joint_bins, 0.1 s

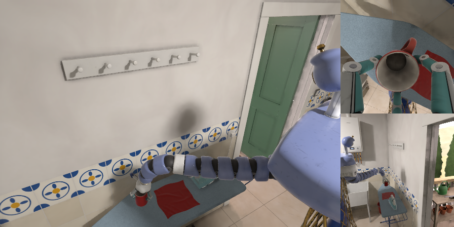R joints -72 27 9 3 -7 -26 145, 627 539 1051, 28 10 -96, 1 -100 -10, 72, tips 0 -44 146, 38 23 146, -38 22 146. Torso joints 750. Camera -167 769 2049, 77 -42 -48, -48 -88 0

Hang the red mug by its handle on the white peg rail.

127 127 129 130 129 126 127 103 128 128 128 128 128 128 128 128 128 128
